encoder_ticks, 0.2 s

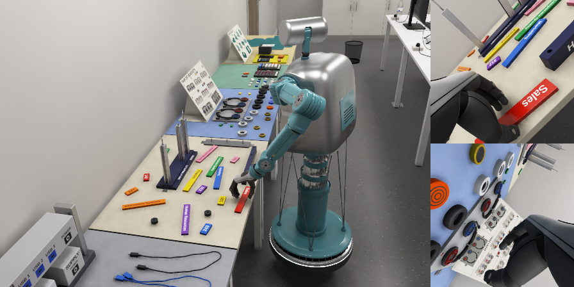R joints 0 68 -8 101 -38 15 20, 549 -413 132, 93 -17 -32, 17 98 -1, 27, tips 15 17 124, 15 76 125, 7 44 74. L joints 79 141 -135 120 74 4 -3, 100 532 28, 1 0 -100, -95 -30 -1, 39, tips 15 -19 124, 21 -74 125, 4 -73 125. Torso joints 265. Base. Camera -656 1662 1005, 55 -69 -47, -80 -59 -6
2043,2821,1962,3192,1619,2222,2272,27,15,17,124,15,76,125,7,44,74,2951,3653,516,3417,2894,2096,2010,39,15,-19,124,21,-74,125,4,-73,125,265,0,0,2048

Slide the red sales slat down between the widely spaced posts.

2042,2820,1963,3192,1619,2222,2272,27,16,18,124,16,76,125,7,44,74,3004,3655,491,3397,2888,2070,1991,39,15,-20,124,21,-74,126,4,-73,125,265,0,0,2048
